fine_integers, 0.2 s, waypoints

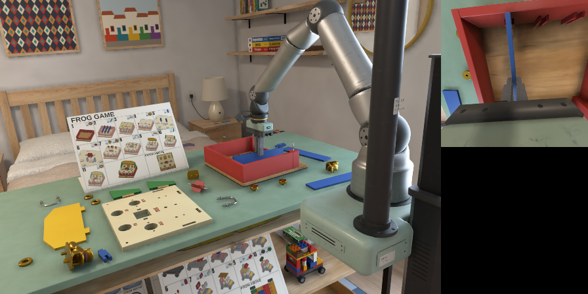R 543 46 85, 0 5 -100, 100 4 0, 7. Base. Camera -510 736 502, 86 -43 -29, -46 -88 -7
54340,4592,8545,-21526,-22403,-481,706,0,0,0

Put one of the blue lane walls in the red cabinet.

54420,4721,7845,-21635,-22456,-371,2,3,-3,-1
